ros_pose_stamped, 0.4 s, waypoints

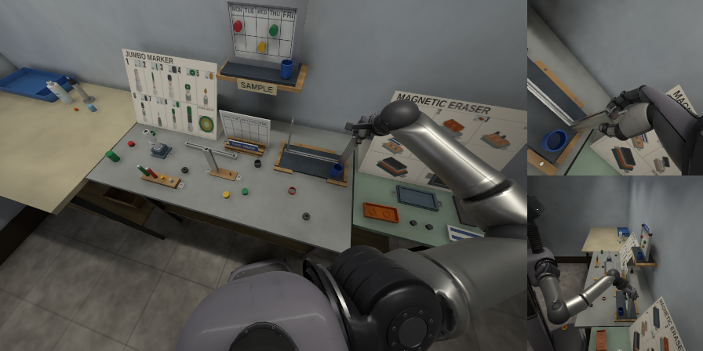R 452 -404 970, 1 -1 -100, 88 -47 1, 26, tips 12 20 105, 20 59 106, 6 59 105, -8 34 55. Base. Head -12 59. Camera 117 -17 1409, 51 -10 -86, -20 -98 0
pose: {position: {x: 0.4522, y: -0.4036, z: 0.9704}, orientation: {x: 0.857, y: 0.515, z: 0.002, w: 0.005}}
gripper: {position: 0.0262}
thumb: {thumb_x: 0.0125, thumb_y: 0.0201, thumb_z: 0.1048}
index: {index_x: 0.0200, index_y: 0.0589, index_z: 0.1058}
middle: {middle_x: 0.0056, middle_y: 0.0588, middle_z: 0.1055}
ring: {ring_x: -0.0080, ring_y: 0.0339, ring_z: 0.0552}
base: {forward: 0.0000, left: 0.0000, turn_left: 0.000}
head: {pan: -0.206, tilt: 1.028}

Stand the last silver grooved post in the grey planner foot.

pose: {position: {x: 0.4539, y: -0.3934, z: 1.0185}, orientation: {x: 0.855, y: 0.519, z: 0.002, w: 0.005}}
gripper: {position: 0.0272}
thumb: {thumb_x: 0.0127, thumb_y: 0.0193, thumb_z: 0.1048}
index: {index_x: 0.0200, index_y: 0.0595, index_z: 0.1058}
middle: {middle_x: 0.0056, middle_y: 0.0598, middle_z: 0.1055}
ring: {ring_x: -0.0080, ring_y: 0.0339, ring_z: 0.0544}
base: {forward: 0.0000, left: 0.0001, turn_left: 0.000}
